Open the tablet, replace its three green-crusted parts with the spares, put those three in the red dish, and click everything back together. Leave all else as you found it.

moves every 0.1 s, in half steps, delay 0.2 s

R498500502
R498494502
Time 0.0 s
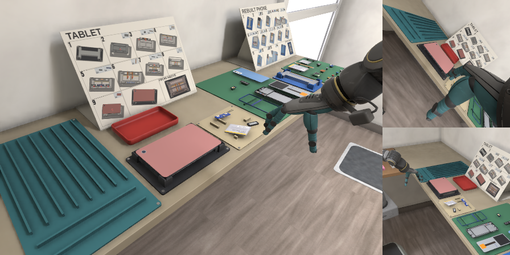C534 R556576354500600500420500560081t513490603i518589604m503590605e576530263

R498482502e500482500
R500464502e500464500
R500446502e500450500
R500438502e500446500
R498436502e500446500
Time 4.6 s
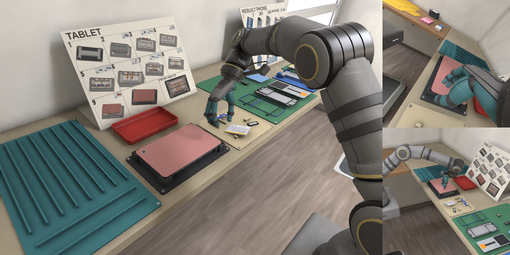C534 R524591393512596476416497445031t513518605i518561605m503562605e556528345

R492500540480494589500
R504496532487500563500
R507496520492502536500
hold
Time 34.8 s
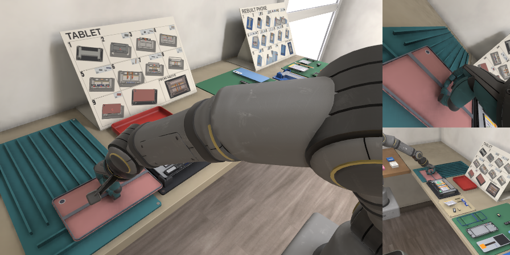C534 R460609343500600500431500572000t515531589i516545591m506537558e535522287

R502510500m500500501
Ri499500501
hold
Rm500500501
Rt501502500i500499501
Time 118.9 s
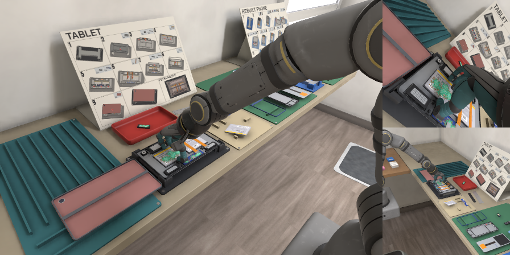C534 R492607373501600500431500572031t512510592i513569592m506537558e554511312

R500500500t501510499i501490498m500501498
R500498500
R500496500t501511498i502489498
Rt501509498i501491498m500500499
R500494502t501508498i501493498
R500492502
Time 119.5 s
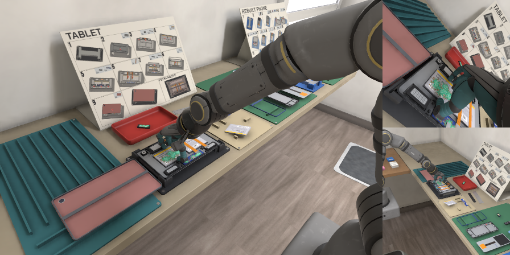C534 R492606373501600500431500572031t512510592i513568592m506538555e554511312

R500490502t500508499i501491498
R500486500t501511497i502488497
R500482500
R500480502t501513497i502487497
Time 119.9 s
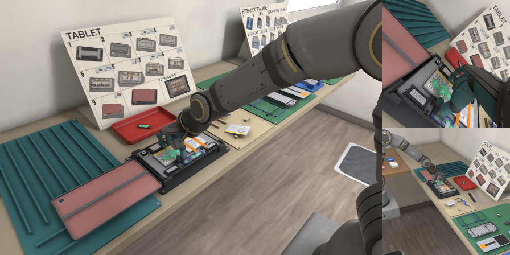C534 R492605373501600500431501572030t513511592i513568592m506537555e555510311

hold
Rt500513496i502485495m500500499
hold
hold
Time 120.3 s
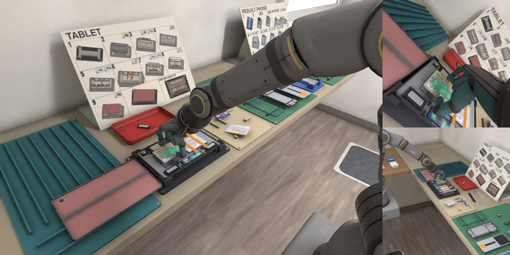C534 R492603373501600500431500572029t514511592i513569592m506537555e556510310

R495494520500510500500
R490490540500524500500
R481488567500536500500
R476490589500542500500
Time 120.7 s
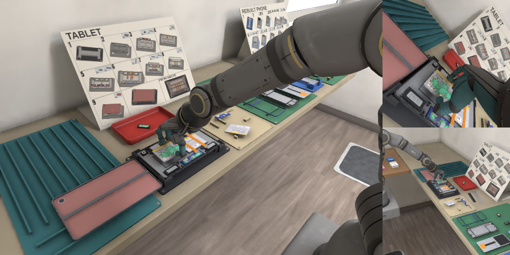C534 R492602374501600500432500573029t514512592i513569592m506537554e556510310

R469492611500548502500
R464496624500550502500t498513496m500500499
R462500632502552500500
R464506632502554500500e405602552
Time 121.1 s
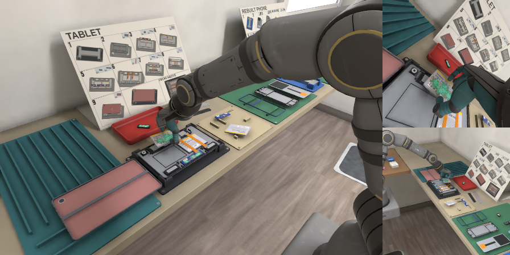C534 R488600387501600499450501586029t514512592i513569592m506537554e545515312

R466512621502552500500e419610556
R471516603502548502500
R478522577502544502500
R485526555502538502500
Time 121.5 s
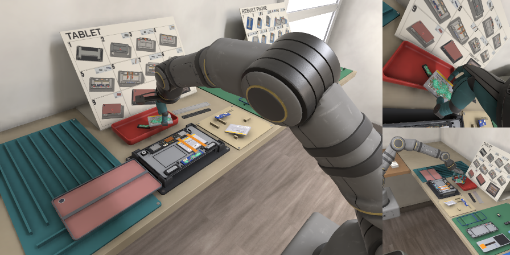C534 R481601411501600499482501598029t513512592i513569592m506537553e527535323

R490522532502526500500
hold
hold
hold
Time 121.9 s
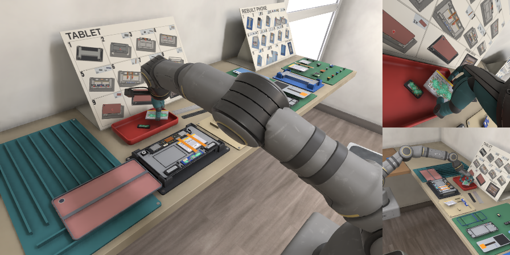C534 R479605419500600499501501600029t513512592i513569592m506537553e524545328

hold
R502514502
R502528502
R502534500
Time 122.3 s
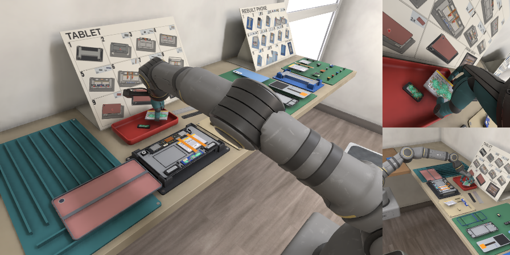C534 R478606420500600500503500600029t513512592i513569592m506537553e523546329

R500528500
R500518500
hold
hold
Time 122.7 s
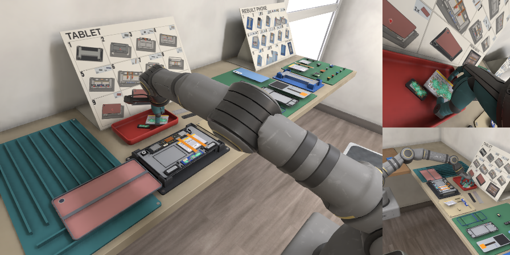C534 R478611420500600500503500600029t513512592i513569592m506537553e523548329

hold
Rt500507498i501492498
Rt500500501i500499500
Rt500499500i500501501
Rt499498501i500502503
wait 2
R502498500t500499500i500501502
R502492500
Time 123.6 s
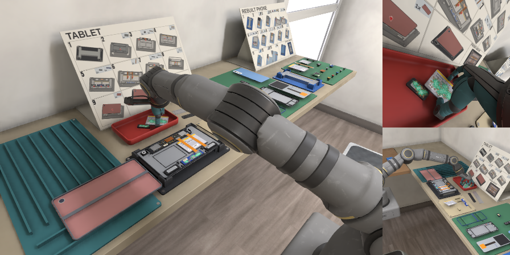C534 R478611420500600500503500600032t512510593i513571595m506537553e523548329

R502480500i500502501
R500466500
R500462500t500498501i500500499m500499503
Ri499498497m500500505
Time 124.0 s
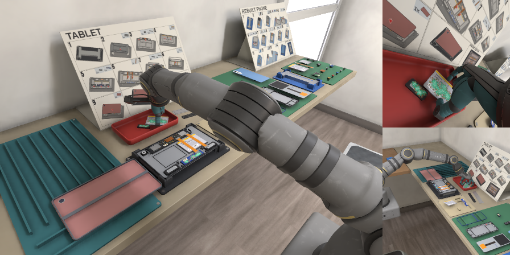C534 R479609420500600500503500600033t512510592i513572596m506537553e523548329

Rt500498500m500500505
R502496502m500500505
Rm499500505
Ri500501500
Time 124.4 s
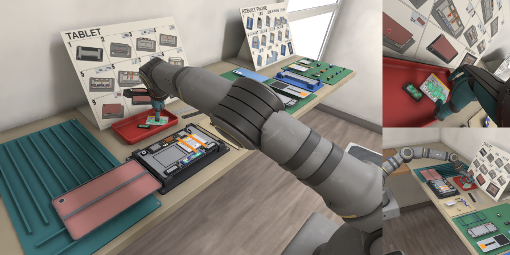C534 R479605420500600500503500600034t512508593i512570593m506537558e524546329

hold
Rm500500501
R506490498500492500500
R514474493500476500500
R533458482500460502500
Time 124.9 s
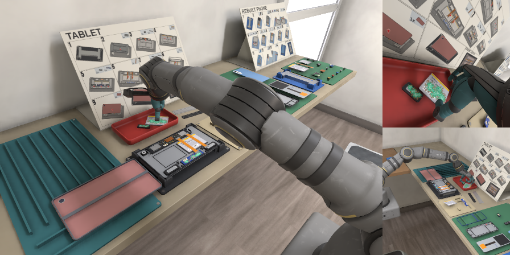C534 R479605420500600500503500600034t512507593i512571593m505537562e524546329

R558454467500448502500
R582458452500440500500
R601466437500434500500
R614474429498428500500
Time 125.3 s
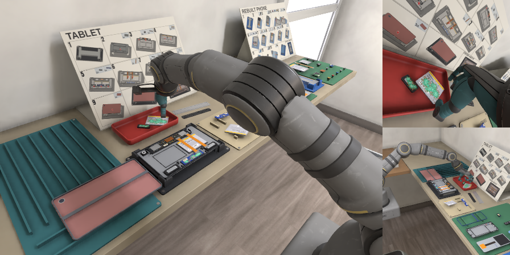C534 R485599417499600500480500598034t512507593i512571593m505537562e533530325

R620480424498426500500
R622482424500424498500
R620486424500424498500
R614490429500426500500
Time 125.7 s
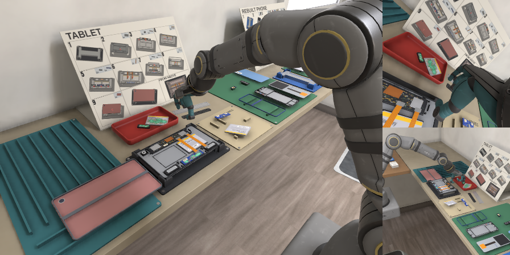C534 R503595405500600499443500582034t512507593i512571593m505537562e557513323

R601494439500430500500
R585494450500436502500
R568496461498442502500
R547498472498456502500
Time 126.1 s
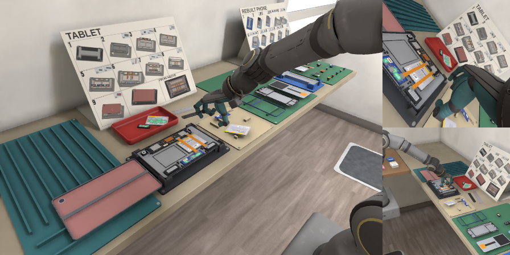C534 R520594394501600501417500556034t512507593i512571593m505537562e569509319

hold
R510500494498488500500
hold
hold
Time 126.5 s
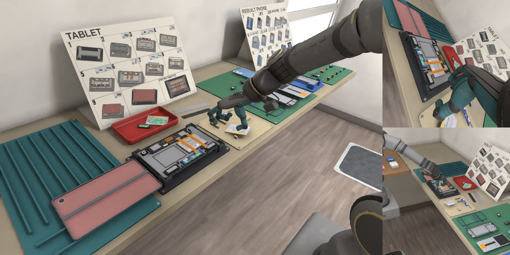C534 R529593389500600501405499531034t512507593i512571593m505537562e572508317

hold
B501496500
B505484500
R502500504 B510469501
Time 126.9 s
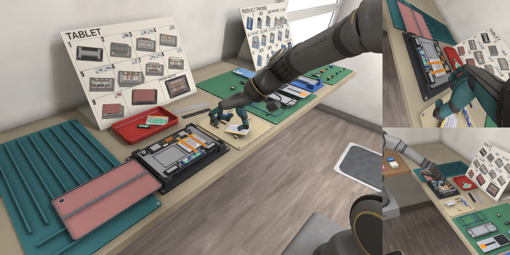C534 R529593388500600500405500530034t512507593i512571593m505537562e572508317

B513458501
B514455501
B512461501
B508474501
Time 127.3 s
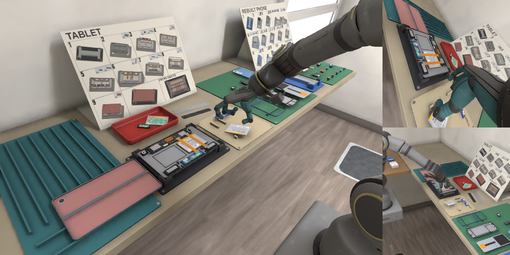C534 R536594401500600500404500530034t512507593i512571593m505537562e580508333

R498498496500500500500
hold
hold
R500500502
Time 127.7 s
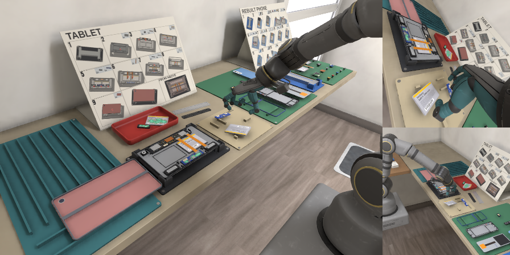C534 R541594410500600500404500529034t512507593i512571593m505537562e584508339

hold
hold
hold
R500502502498484500500
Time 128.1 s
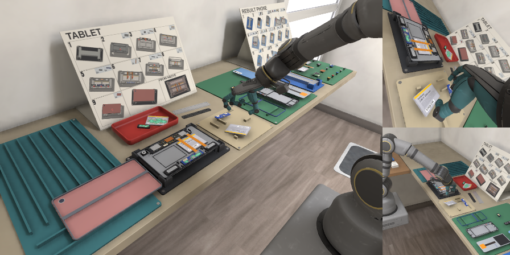C534 R541593409500600500404500529034t512507593i512571593m505537562e584508339

R500504504496466502500
R500512506492450502500
R498518506492440502500
R498524506490432500500
R498528504490428500500
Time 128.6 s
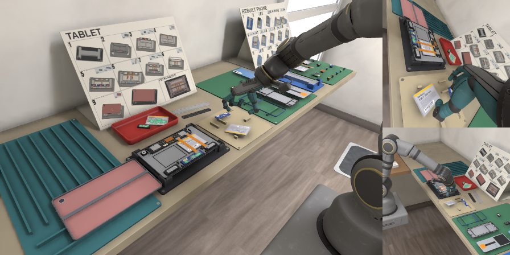C534 R540594410500600498401500515034t512507593i512571593m505537562e583510343

R500532504488424497500
R500532502490422498500
R500530502490422496500
R498528502490424496500
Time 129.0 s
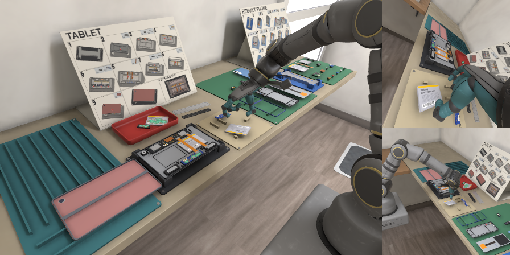C534 R540599410503600492405500469034t512507593i512571593m505537562e579519359

R498526502490426494500
R498524500492432494500
R498520500494438494500
R498516500496446494500
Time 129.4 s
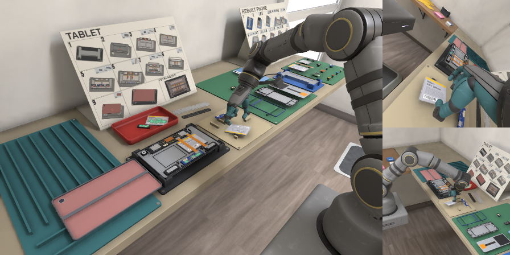C534 R540603410508599489424499435034t512507593i512571593m505537562e576526367

R498510500496464496500
hold
R500500500
hold
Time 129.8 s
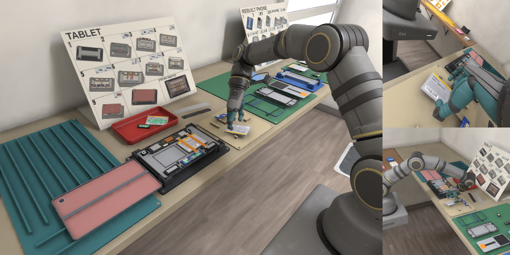C534 R540606410515598490449499414034t512507593i512571593m505537562e572533372

hold
R502508498504500498500
R504518496506500496500
R504520496
R502516496502500496500
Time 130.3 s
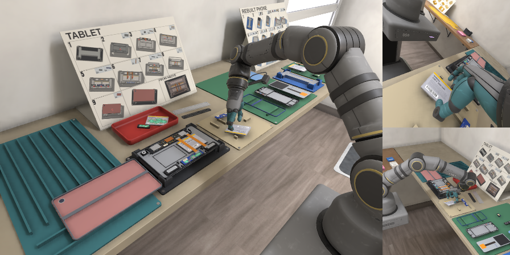C534 R540607410516598490451499413034t512507593i512571593m505537562e571534372

hold
R500504498
hold
hold
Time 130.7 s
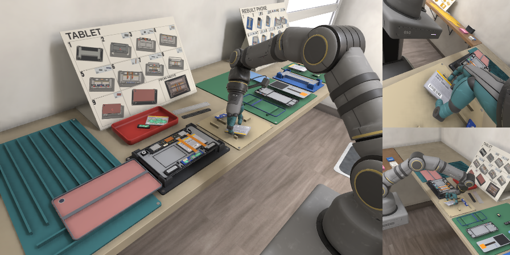C534 R541610410518598493451502413034t512507593i512571593m505537562e571533371

hold
Rt501506498i501495498
hold
hold
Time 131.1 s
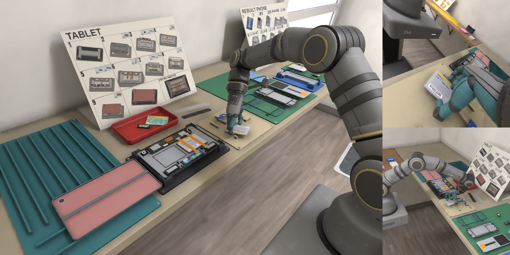C534 R541610410518598493451502413033t512508592i513570593m505537562e571533371

Rt500501500i500498500
Rt499502500i500497500m500500498
Rt500504499i501494499
Rt500505499m500500497
hold
Rt500506499i500494499
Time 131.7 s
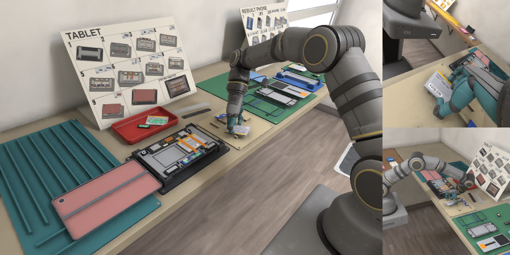C534 R541610410518598492451502413030t513511591i513569592m505537560e571533371

Ri500493499m500500498
hold
Rt500508498i501492498
R500500502
Rt500509498i501490498m500500498
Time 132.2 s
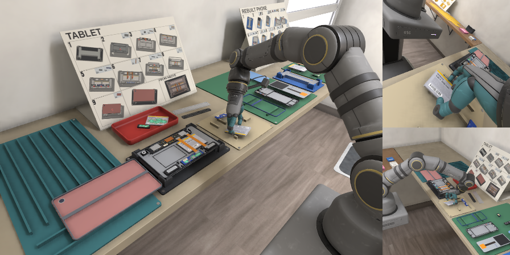C534 R541610410518598492451502413030t513511591i513569592m505537558e571533371

R500498502
R500496500t500510498i502488497
R500494500
R498492500
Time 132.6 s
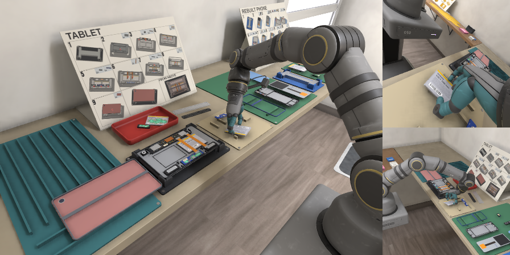C534 R541610410518598492451502413029t514511591i513569592m505537556e571533371

R498490502t500512497i502486496m500501498
R498488502
R498484502
R496482502t500514496i502485495m500500499
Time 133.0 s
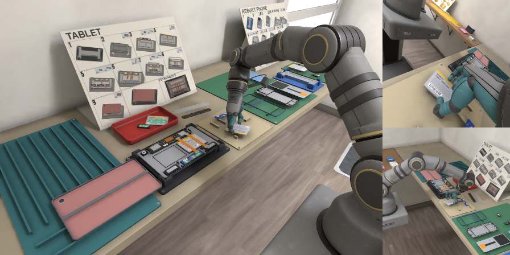C534 R540608410518598492451502413029t514511592i513569592m505538554e571533371

R496482502
hold
R500494500
hold
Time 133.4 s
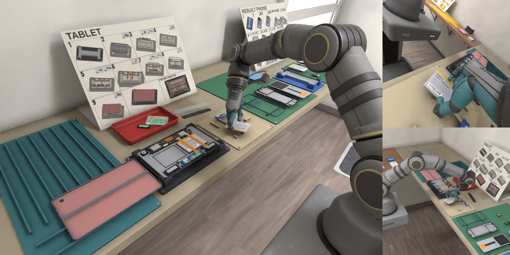C534 R540606410518598493451502413029t514512592i513569592m505538553e571532371

hold
R498492500500514502500
R496482498502530504500
R490474494502546504500
R484472489504554504500
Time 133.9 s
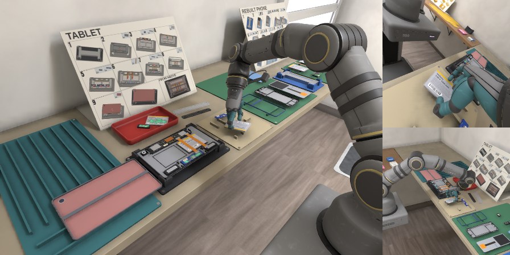C534 R540605410518598492449502414029t514512592i513569592m505538553e571532371

R475474483504560504500
R467476476504564506500
R459478472506568506500
R453480468506570506500
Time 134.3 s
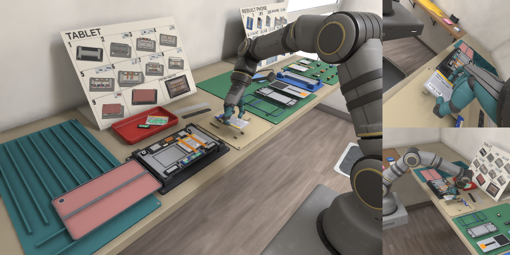C534 R537601408513599490427502432029t514512592i513569592m505538553e574526366

R450484464506572504500
R446486461506574504500
R442488459508576502500
R442490461508576502500
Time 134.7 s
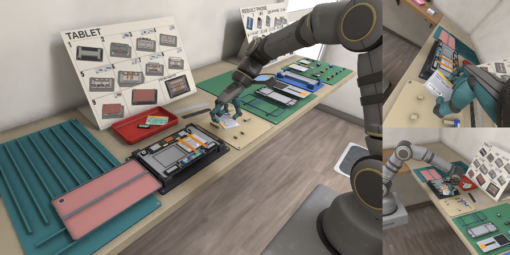C534 R529598403505599489406502466029t514512592i513569592m505538553e577517355

R446494461508576500500
R450496466508574500500
R455496468508572500500
R459496470508568498500
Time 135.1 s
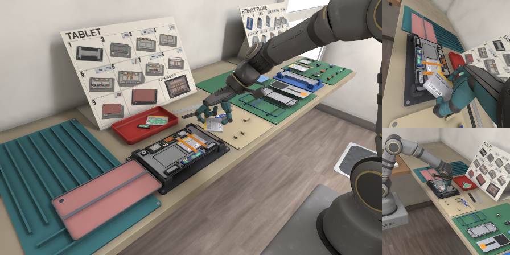C534 R520597397501600492400501509029t514512592i513569592m505538553e578510342

R465498474506564498500t499513496i502485496m500500499
R467498478506560498500
R471498483506556498500
R475496487506548500500
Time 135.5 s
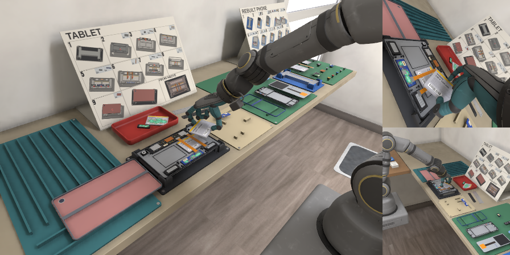C534 R512597391500600497414502551029t514512592i513569592m505538553e579507331

R482496493504532502500
R490496500502518502500
R498498502
hold
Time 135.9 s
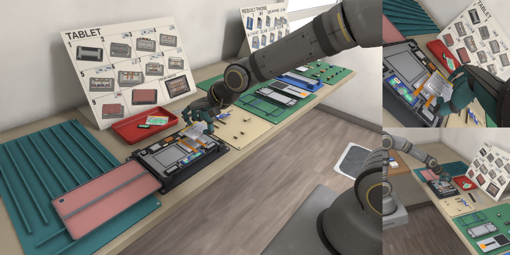C534 R508596389500600500429500571029t513512592i513569592m505538552e579507329

hold
hold
B499504500
B496516500
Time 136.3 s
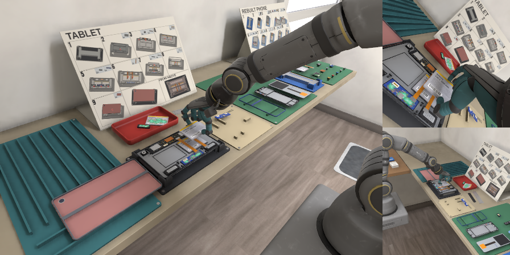C534 R508596389500600500431500572029t513512592i513569592m505538552e579507329

B493531500
B490542500
B489545500
B490540500
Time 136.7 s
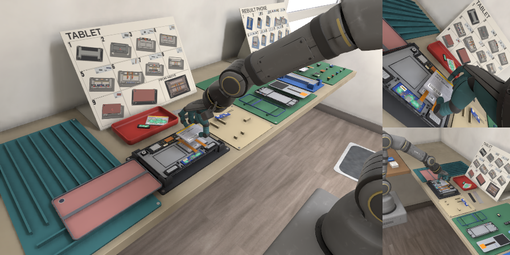C534 R503596381500600500431500572029t513512592i513569592m505538552e572507319

B493528500
R502500504500500500500
R504500506
hold
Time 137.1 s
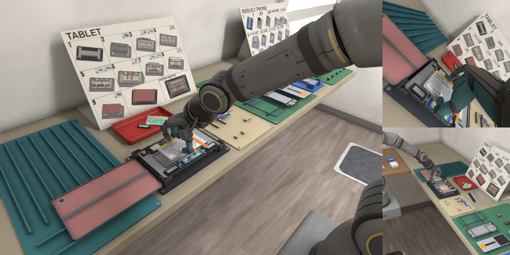C534 R495596367500600500431500572029t513512592i513569592m505538552e565507308

hold
hold
hold
R500500504
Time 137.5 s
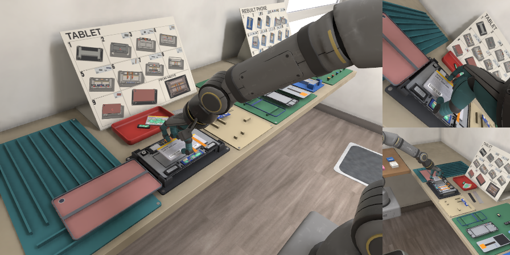C534 R495596368500600500431500572029t513512592i513569592m505538552e566507309

R493502514
R487506525500498500500
R485522529
R487536525500496500500
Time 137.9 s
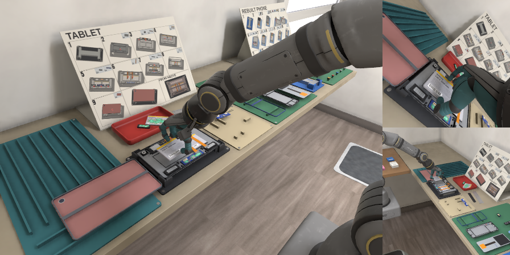C534 R495596369500600500431500572029t513512592i513569592m505538552e565507309

R493544516
R496540510
R500526504
hold
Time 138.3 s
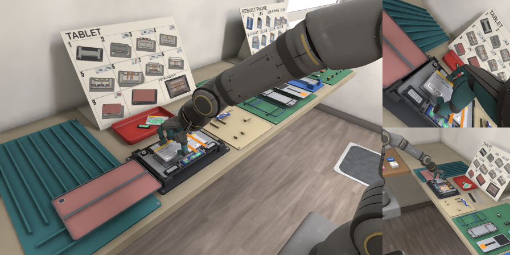C534 R493602373500600500429500571029t513512592i513569592m505538552e561509314

hold
hold
R500504502500502500500
R498506502500504500500
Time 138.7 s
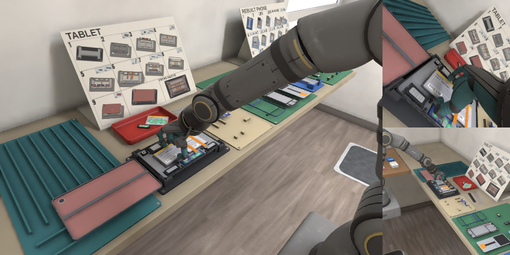C534 R493604373500600500429500571029t513512592i513569592m505538552e559509315

R498510500
R500510500
hold
hold
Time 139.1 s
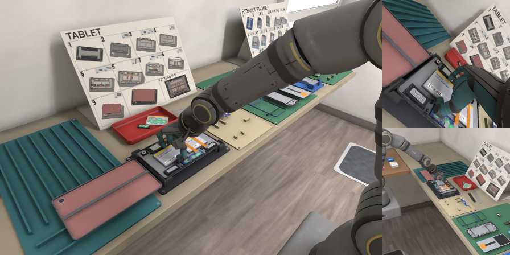C534 R492606373500600500430500572029t513512592i513569592m505538552e558510315

hold
R500508502
R500512502
R500518502
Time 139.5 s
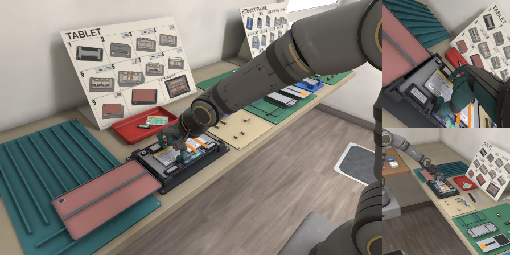C534 R492606373500600500431500572029t513512592i513570592m505538552e557510315

R500524502
hold
hold
R500510502
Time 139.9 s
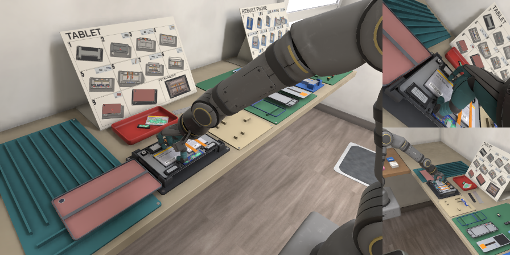C534 R492607373499600501431499572029t513512591i513570592m505538552e557510315

R500498502
R500496502
hold
hold
